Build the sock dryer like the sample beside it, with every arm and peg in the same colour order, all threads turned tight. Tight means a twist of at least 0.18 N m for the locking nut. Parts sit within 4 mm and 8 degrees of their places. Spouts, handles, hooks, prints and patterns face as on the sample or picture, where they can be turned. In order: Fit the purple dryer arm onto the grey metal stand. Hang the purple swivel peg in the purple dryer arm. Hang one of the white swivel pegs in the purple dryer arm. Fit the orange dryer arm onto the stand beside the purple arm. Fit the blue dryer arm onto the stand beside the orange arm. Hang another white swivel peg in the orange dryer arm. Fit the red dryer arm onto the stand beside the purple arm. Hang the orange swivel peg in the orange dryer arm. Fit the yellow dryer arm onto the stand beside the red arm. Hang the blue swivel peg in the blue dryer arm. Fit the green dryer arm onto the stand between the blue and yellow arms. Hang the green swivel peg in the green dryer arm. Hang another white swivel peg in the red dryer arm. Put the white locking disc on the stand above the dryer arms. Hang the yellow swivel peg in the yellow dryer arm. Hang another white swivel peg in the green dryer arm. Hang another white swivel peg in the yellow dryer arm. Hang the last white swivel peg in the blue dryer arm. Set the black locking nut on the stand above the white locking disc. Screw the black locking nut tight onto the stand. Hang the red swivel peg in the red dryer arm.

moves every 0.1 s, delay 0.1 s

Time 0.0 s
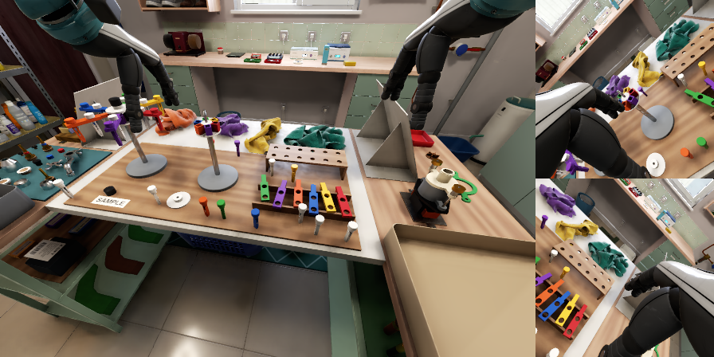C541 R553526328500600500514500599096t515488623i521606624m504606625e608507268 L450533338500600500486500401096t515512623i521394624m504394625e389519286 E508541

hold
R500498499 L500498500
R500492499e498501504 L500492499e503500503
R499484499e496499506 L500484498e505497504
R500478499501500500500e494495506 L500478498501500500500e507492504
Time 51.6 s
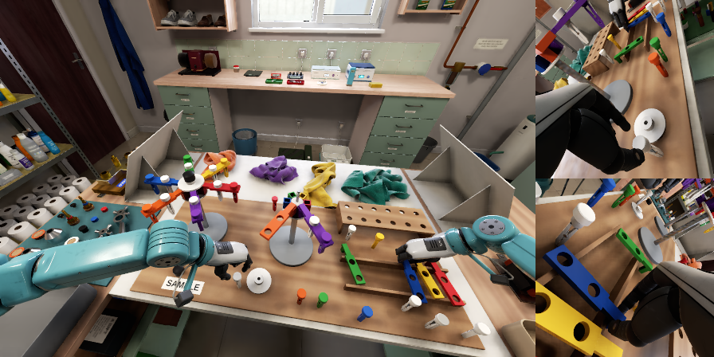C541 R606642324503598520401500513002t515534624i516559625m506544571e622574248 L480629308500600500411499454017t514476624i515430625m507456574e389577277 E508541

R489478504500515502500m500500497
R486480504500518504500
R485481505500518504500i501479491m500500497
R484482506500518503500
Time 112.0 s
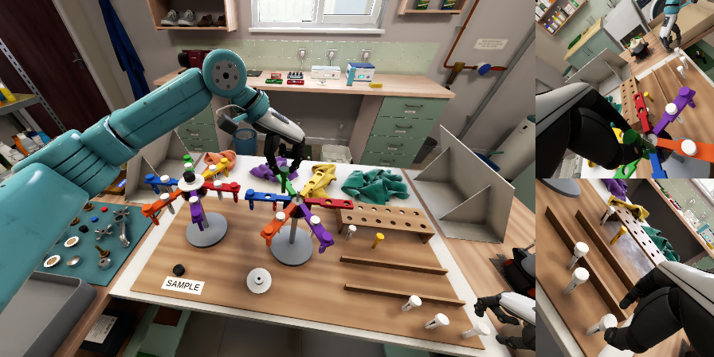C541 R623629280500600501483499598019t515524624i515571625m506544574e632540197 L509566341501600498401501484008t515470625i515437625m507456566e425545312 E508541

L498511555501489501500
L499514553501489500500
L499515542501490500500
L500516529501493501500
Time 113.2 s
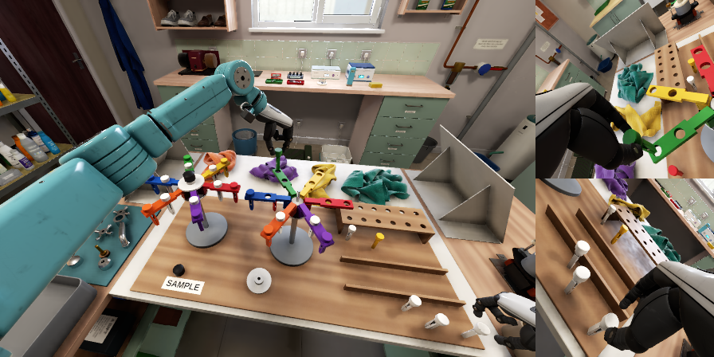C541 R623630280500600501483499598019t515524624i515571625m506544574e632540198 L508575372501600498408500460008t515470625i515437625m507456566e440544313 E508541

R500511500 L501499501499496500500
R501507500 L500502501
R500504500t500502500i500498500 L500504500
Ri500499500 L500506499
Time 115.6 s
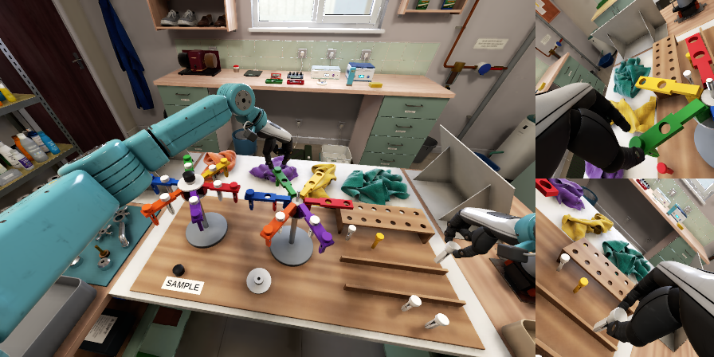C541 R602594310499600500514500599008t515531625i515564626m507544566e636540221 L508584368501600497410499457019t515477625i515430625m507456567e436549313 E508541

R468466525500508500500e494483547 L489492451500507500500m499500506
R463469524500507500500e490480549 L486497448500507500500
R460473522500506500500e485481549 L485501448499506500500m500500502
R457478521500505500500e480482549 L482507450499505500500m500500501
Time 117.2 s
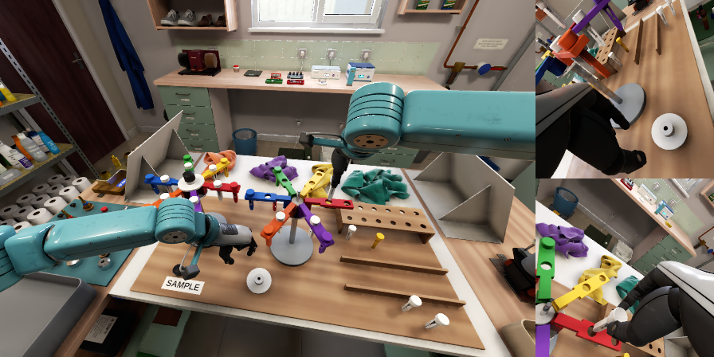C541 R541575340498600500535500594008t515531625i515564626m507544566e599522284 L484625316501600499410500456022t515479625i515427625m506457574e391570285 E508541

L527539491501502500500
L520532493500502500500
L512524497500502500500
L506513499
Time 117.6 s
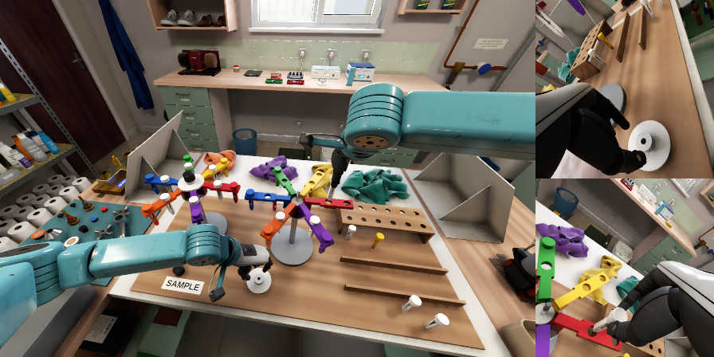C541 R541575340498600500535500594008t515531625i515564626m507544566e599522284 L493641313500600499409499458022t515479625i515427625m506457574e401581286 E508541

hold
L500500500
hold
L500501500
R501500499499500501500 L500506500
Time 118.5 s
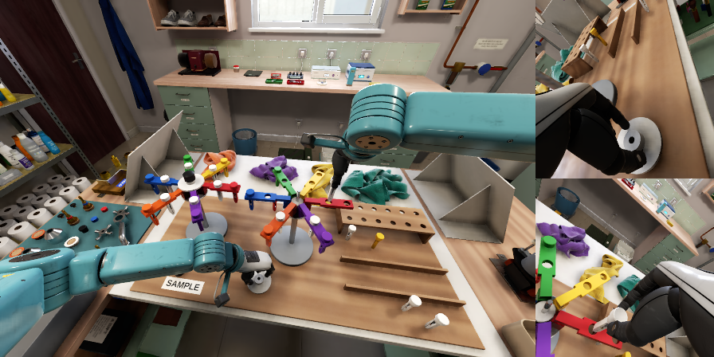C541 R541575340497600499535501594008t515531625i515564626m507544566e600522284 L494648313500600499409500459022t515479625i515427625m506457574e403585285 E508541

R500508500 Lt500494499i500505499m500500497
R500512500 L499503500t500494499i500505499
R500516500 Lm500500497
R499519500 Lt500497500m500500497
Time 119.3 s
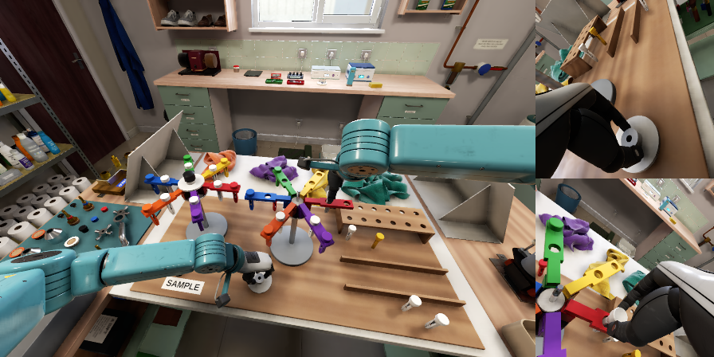C541 R541587339498600499535501594008t515531625i515564626m507544566e600528285 L494648313500600499409500459012t515472624i515433625m506457568e404585285 E508541

R499509500 L496480499t500496499i500504499m500499498
R499506498e500500500 L486468497501503499500i501504499
R500504497t501505499i501495499e499498500 L475462494500506499500t500496499
R500502498t500501500i500498500 L466460493500508500500
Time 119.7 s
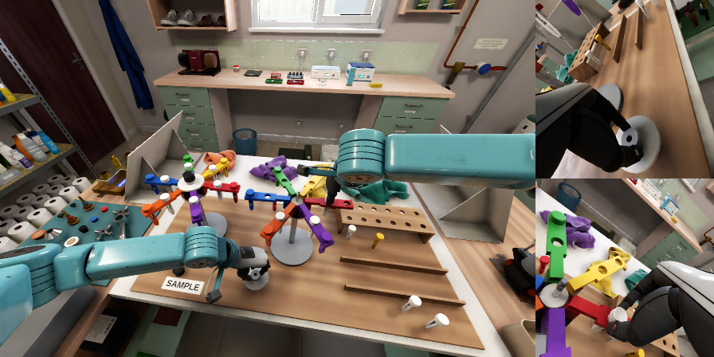C541 R541590339498600499535501594007t516532625i515565626m507544566e600530286 L490639312500600500408501462012t516471624i515433625m506456565e400581285 E508541

Rt500499500i500501500 L462460493500508500500
Rt500499500 L462459496500508500500
R500498500t500498500i500502500 L466457499499507500500
R500490500t500498500i500502500 L475454505
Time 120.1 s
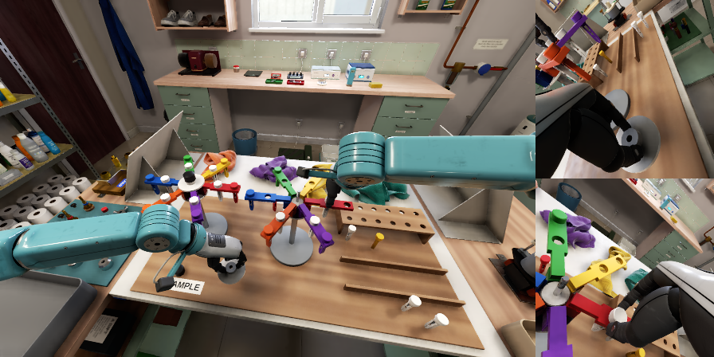C541 R541591339497600499535501594010t516530625i515566626m507544566e600530286 L475622310501600501404501472012t515471624i516433625m506456565e385566281 E508541

R503481500t500494500i500505500m500500501 L486451512
R517480497500495500500i500503500m500499505 L501451519500497500500
R533487493500489500500m500500506 L513454524500494501500e513487523
R547499492501485500500i500500499m500500506 L525458526500492501500
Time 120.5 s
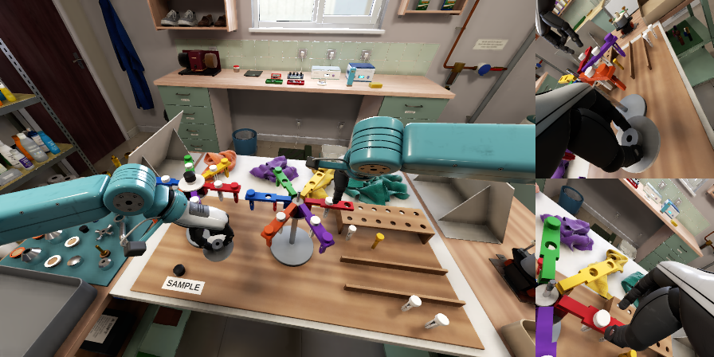C541 R546584338498600499530501595017t516525625i515570626m507543569e603528283 L471601315501600500404501471012t515471624i516433625m506456565e381556280 E508541

R553510494501483499500m500500502e545508457 L532462526500491500500
R551521498500482499500m499500502 L537468525500491500500
R547529502500482500500 L540472525500491500500
R544537505500483500500 L544475524500490500500
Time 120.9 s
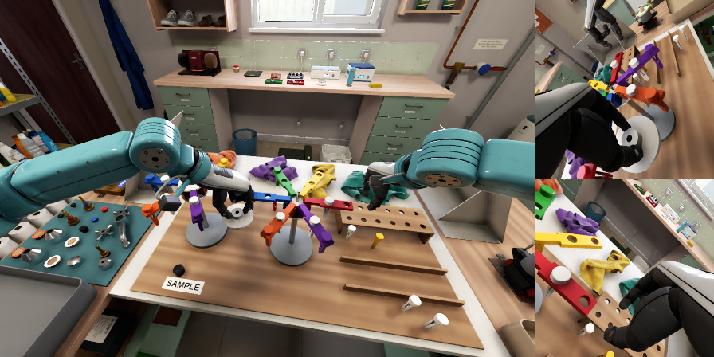C541 R567590336499600500506500600018t516524625i516570625m506543573e621531267 L485586326500600500408500460012t515471624i516433625m506456565e393552294 E508541

R539542506501482499500m500500501 L547478523500490500500
R533546505501481499500 L548482521501491500500
R528548505500481499500e503514495 L548486521501491499500
R524549505500481499500e499513502 L547494520501491499500e547491516
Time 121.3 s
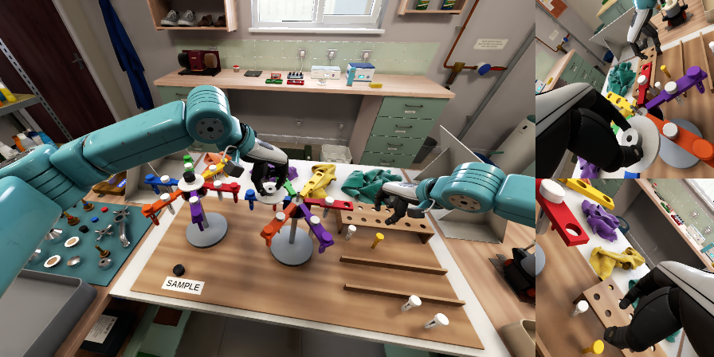C541 R583608339499600500479500598018t516524625i515570625m506543574e627539257 L505577336500600500415500447012t515471624i516433625m506456565e413549307 E508541

R519547504501482500500e496515506 L543503518501492500500
R513539503501486500500e495515507 L529512511501495500500
R508529501501491499500e495513507 L514519505
R502515501 L504515502
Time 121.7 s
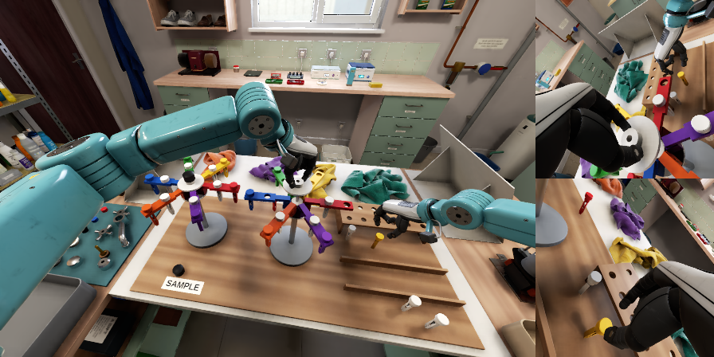C541 R590626340499600500458500591018t516524625i515570625m506543574e626545259 L520579342500600500420500439012t515471624i516433625m506456565e430546312 E508541

L500506501500500499500
R500500500
hold
L500500499
L500499498501500501500
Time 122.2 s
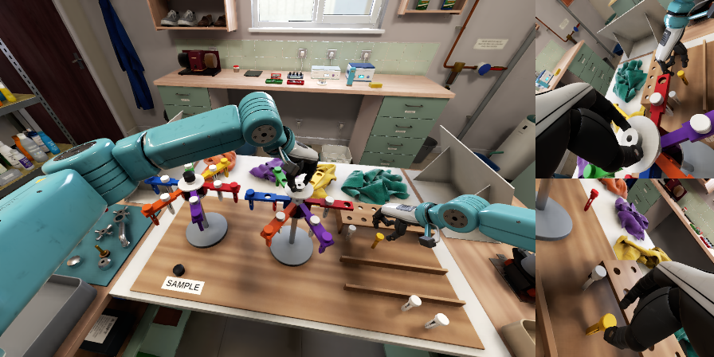C541 R590629340500600500456500590018t516524625i515570625m506543574e625547260 L521582342501600500421500439012t515471624i516433625m506456565e431548312 E508541

L500498497
hold
L500500500500500501500
L500502500
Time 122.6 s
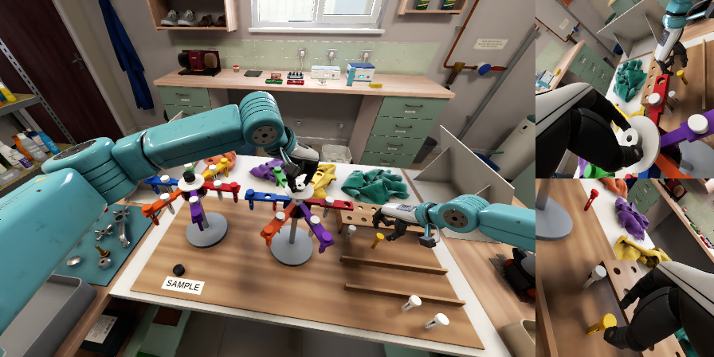C541 R590629340500600500456500590018t516524625i515570625m506543574e625547260 L521581341500600501421500439012t515471624i516433625m506456565e431548312 E508541

L500504500
L500505500
L500505500
L500506500
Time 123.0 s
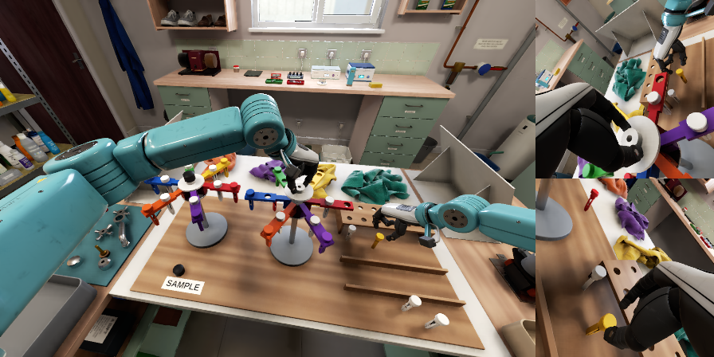C541 R590629340500600500456500590018t516524625i515570625m506543574e625547260 L521583341499600501421500439012t515471624i516433625m506456565e432549312 E508541

L500506500
L500506500
L500506500
L500506500
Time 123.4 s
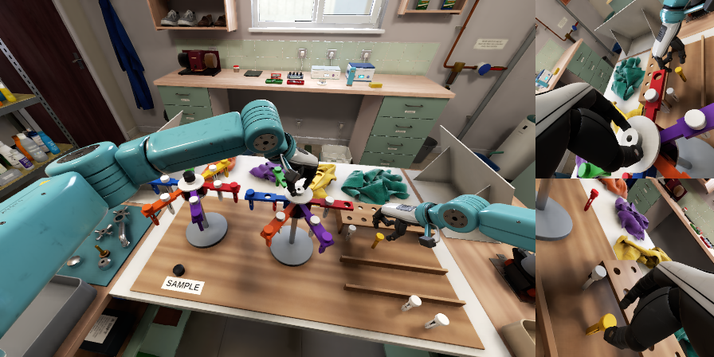C541 R590629340500600500456500590018t516524625i515570625m506543574e625547260 L521585341499600501421500439012t515471624i516433625m506456565e431550312 E508541

L500506500
L500506500
L500505500
L500506500
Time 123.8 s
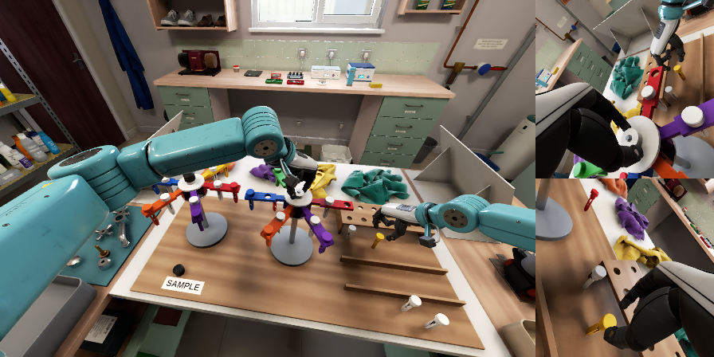C541 R590629340500600500456500590018t516524625i515570625m506543574e625547260 L521588342499600501421500439012t515471624i516433625m506456565e431551312 E508541

L500506500
hold
hold
hold
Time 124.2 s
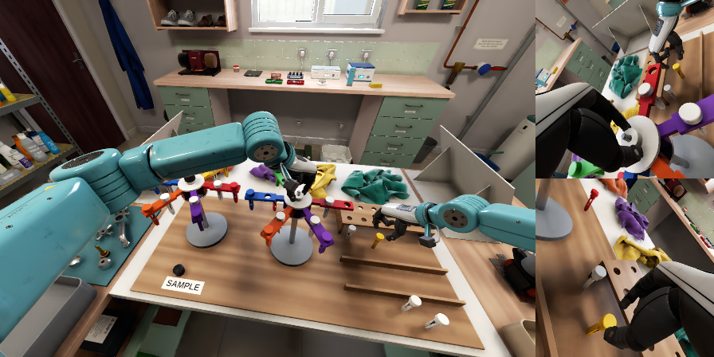C541 R590629340500600500456500590018t516524625i515570625m506543574e625547260 L521590342499600501421500439012t515471624i516433625m506456565e431553312 E508541

R500507499 Lt501498500i500502500
R500513499 Lt499500500i500501500
R500514500 Lt500501500i500499500
R500510501 L500499500t500502500i500499500
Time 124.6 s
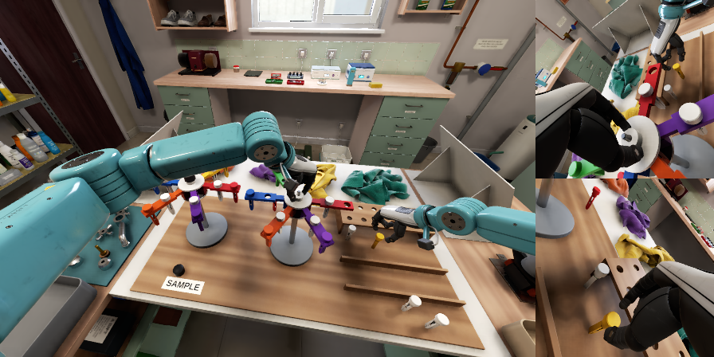C541 R590631340500600500456500590018t516524625i515570625m506543574e625548260 L521590342499600501421500439012t515471624i516433625m506456565e431553312 E508541

R500507500 L500491500t500501500i500499500
R500504500t500503499i500499500 L498482499
Rt500504499 L490476498500502500500t500502500m500500501
Rt500506499i500496500m500500498 L479473498500505500500t500503500m500501505
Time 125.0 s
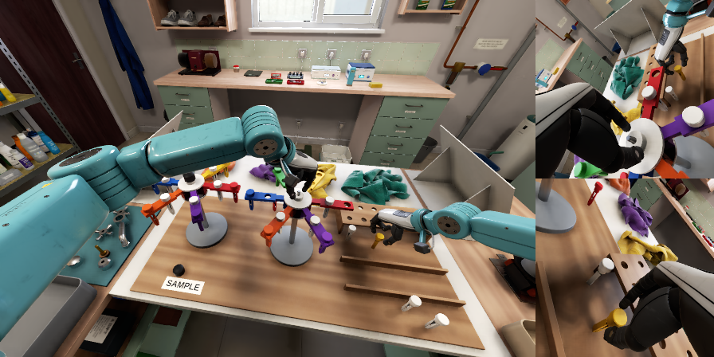C541 R590635340500600500456500590017t516525625i516570625m506543574e624550261 L520586341499600501421500439014t515473624i516432625m506456565e431551312 E508541

Rt499503500m500501500 L466473497499508500500i500499500m500500506
Rt499503500i499496500m500500501 L458474495499509500500t500502500m500500506
Rt500502500i500496500m500500501 L454477494500507500500i499499500m500501503e458490488
Rt500503500i500496500 L452481494500506500500m500500502e458491485
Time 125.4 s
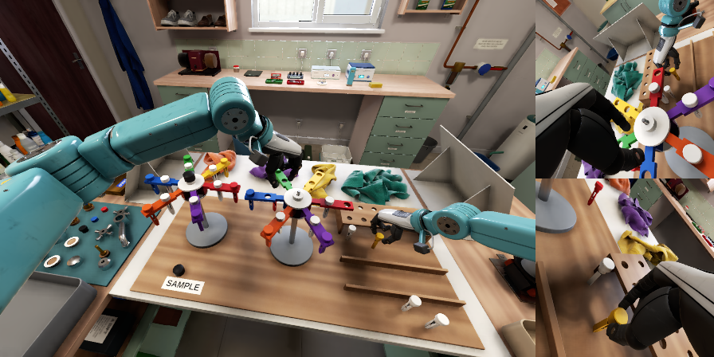C541 R590635340500600500456500590010t515530624i515567625m506544574e624550261 L508575340499600501415500448017t515476624i516431625m506456571e420546310 E508541

Rt500498500i500500501 L451484494499504500500m500500502
R500498500t500502499i500497499m500500499 L450487493499503500500
R500489500t501505499i501495498m500500497 L449490492
R498477500t501506499i501493498m500500497 L449492492499500500500
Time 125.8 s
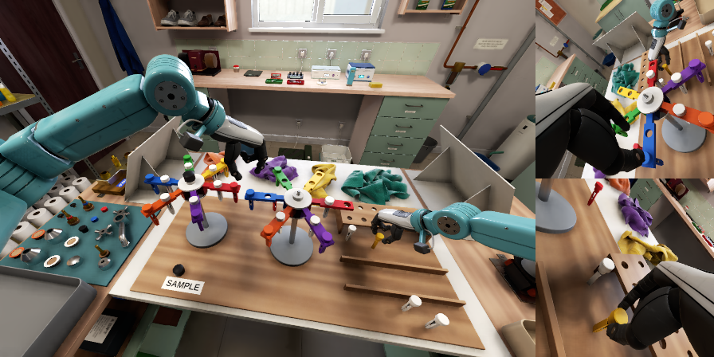C541 R590634340500600500456500590010t515530624i515565626m506543574e624550261 L487567337500600501412500453018t515476624i515430625m506457574e402544302 E508541

R490465499500502500500i500495499m500500497 L449494492
R482457499499503500500t500506499i500495499m500500497e504478496 L449495492
R478452502499504500500m500500497e501476501 L449495492500502500500
R476450506500504500500m500500497e499478503 L452495493500504500500
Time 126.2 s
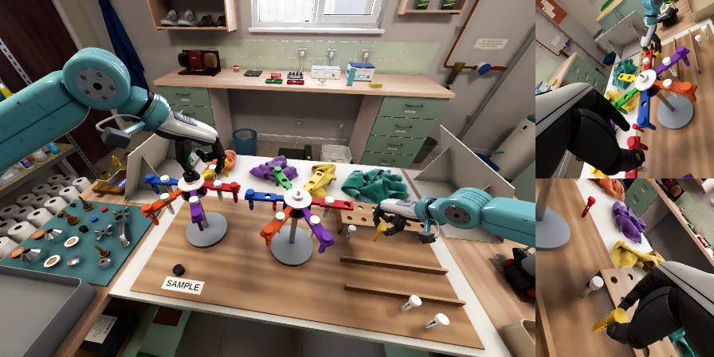C541 R586621340500600500458500591008t515531624i515564625m506544570e626544259 L465564334500600500412500453018t515476624i515430625m506457574e386543289 E508541

R476451511e494481510 L462497494499504500500
R477452515500501500500m500500497e491480513 L474497496
R475454519 L486498498500501501500
R472457521500501501500
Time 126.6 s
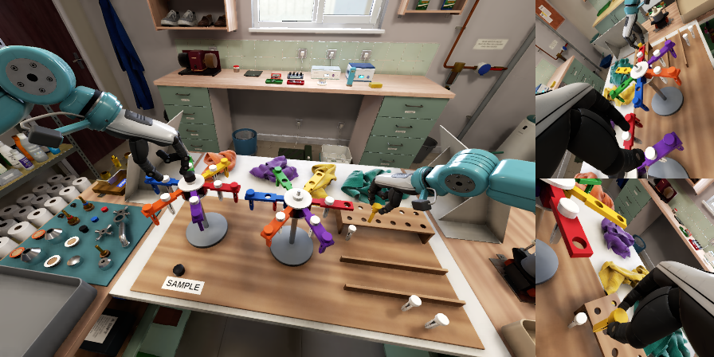C541 R576600344500600500462500592008t515531624i515564625m506544567e624535262 L448563331501600500410501457018t515476624i515430625m506457574e377542278 E508541

R468461524
R465466526500500500500
R461470527e469483530
R459475526
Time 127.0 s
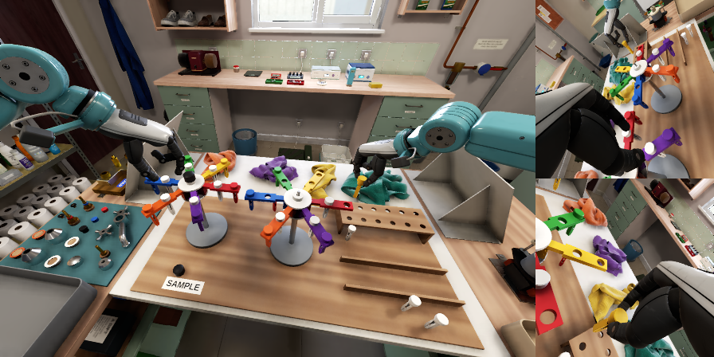C541 R563583354500600500462500593008t515531624i515564625m506544565e615528273 L447563331500600500409500458018t515476624i515430625m506457574e376542277 E508541

R459479526
R461485524
R470494519
R480502512
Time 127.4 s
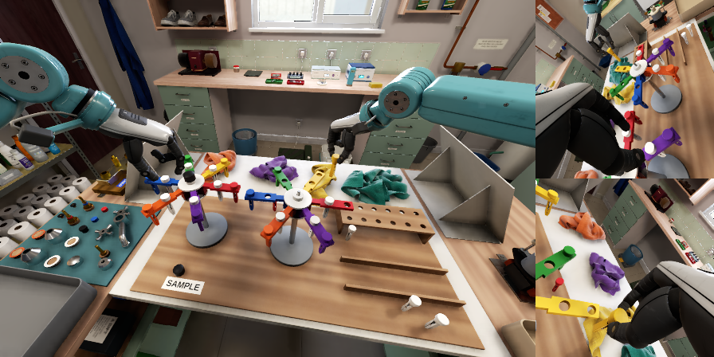C541 R546574365500600500462500593008t515531624i515564625m506544565e599524285 L447563331500600500409500458018t515476624i515430625m506457574e377542277 E508541

R490503506
hold
hold
hold
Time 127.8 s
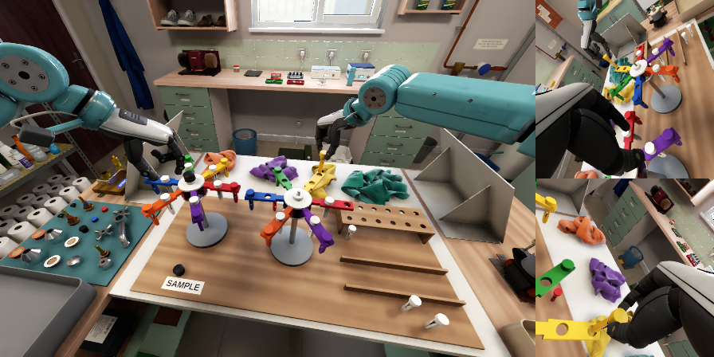C541 R540574368500600500462500593008t515531624i515564625m506544565e594524288 L447563331500600500409500458018t515476624i515430625m506457574e377542277 E508541

R500502499501499500500
R500504499501498499500
R501507499501498499500
R500510500500499500500
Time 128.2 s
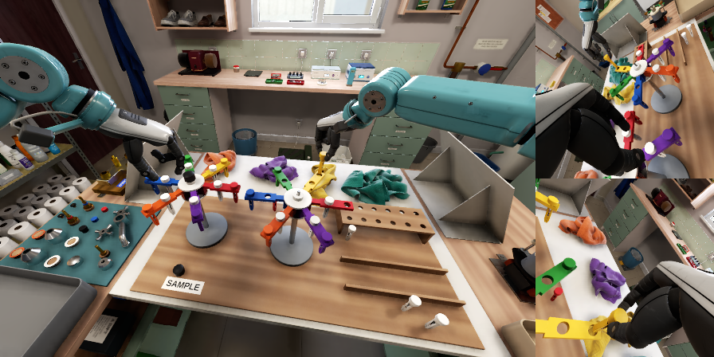C541 R540575368501600501460499592008t515531624i515564625m506544565e594525288 L447563331500600500409500458018t515476624i515430625m506457574e377542277 E508541

R500514500e500504501
R500517500e500505501
R500519500e500506501
R500520500
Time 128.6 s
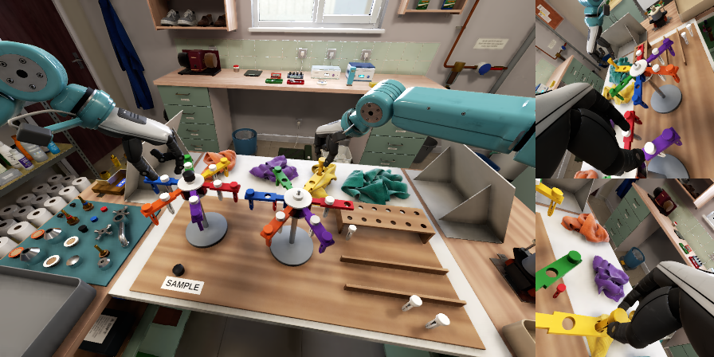C541 R540581367500600501460499592008t515531624i515564625m506544565e595526288 L447562330500600500409500458018t515476624i515430625m506457574e377541277 E508541

R500517500
R500513500
R500509500
R500508500
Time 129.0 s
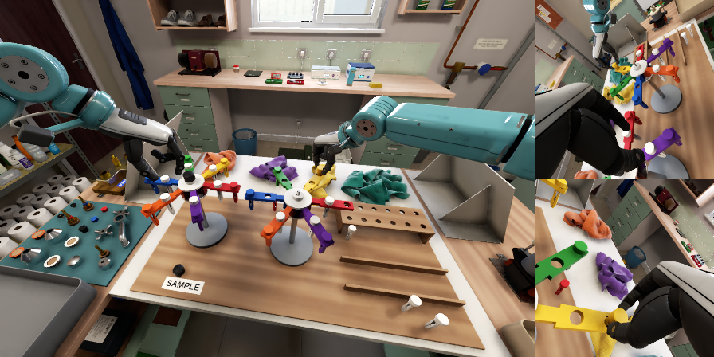C541 R540588368500600501460499592008t515531624i515564625m506544565e595530288 L447563331500600500409500458018t515476624i515430625m506457574e377541277 E508541

R500506500 L500500500
R500505500t500504499i501497499
Rt500501500i500499500
Rt500499500i500501500
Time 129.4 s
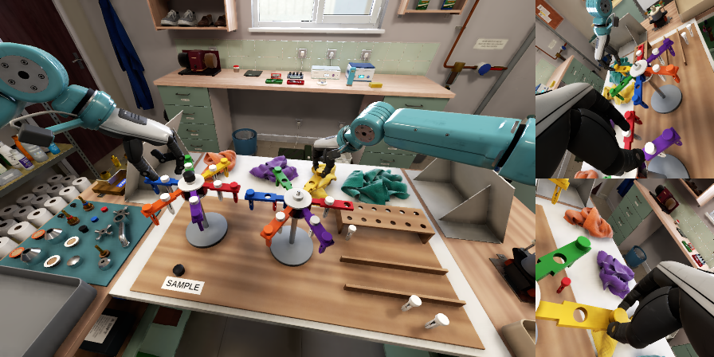C541 R540591368500600501460499592008t515531624i515564625m506544565e595531289 L447563331500600500409500458018t515476624i515430625m506457574e377542277 E508541

Rt500499500i500501500
Rt500498500i500502500
Rt500497500i500502500
Rt500495500i500504500
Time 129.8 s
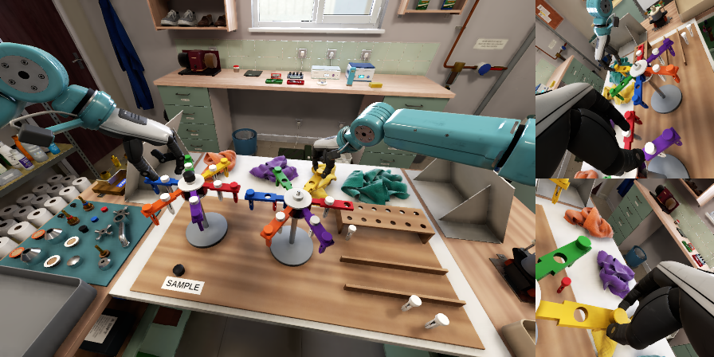C541 R540591368500600501460499592011t515529624i515566625m506544565e595531289 L447563331500600500409500458018t515476624i515430625m506457574e377542277 E508541

Ri500503500m500500504
Rm500500506
Rm500500506
R500499500m500500502
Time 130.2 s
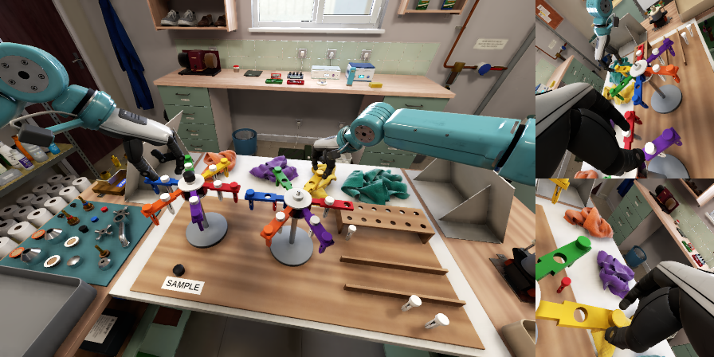C541 R540591368500600501460499592017t515524624i515570625m506543570e595531289 L447563331500600500409500458018t515476624i515430625m506457574e377542277 E508541

R500491500m500500502
R502483499500499500500m500500502
R513481495500496500500
R527486491500493500500m500500502
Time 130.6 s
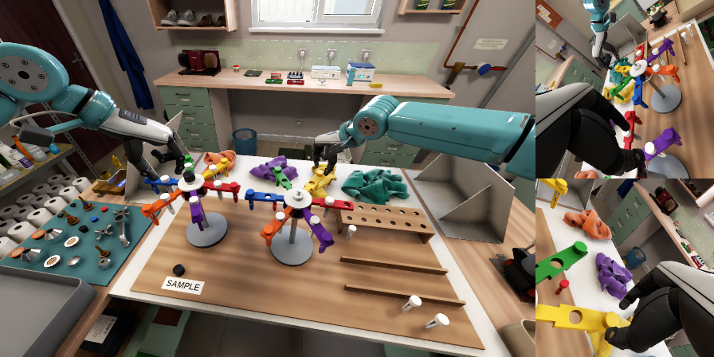C541 R541586367500600501459499591017t515524624i515570625m506543573e595530288 L447563331500600500409500458018t515476624i515430625m506457574e377542277 E508541

R539497487500489500500
R545509483499485500500e532512479
R541521481499484500500e528516480
R534532480499483500500e522522483
